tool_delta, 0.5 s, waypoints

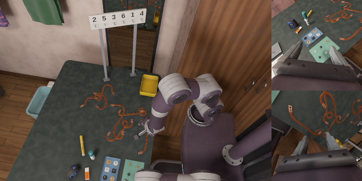R 98 1032 456, -13 93 35, -71 -34 62, 60. L 43 1049 203, -60 64 49, 78 32 54, 94. Camera 1181, 4 83 56, 100 -4 0

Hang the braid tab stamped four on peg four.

R553459519551526512500 L500500500
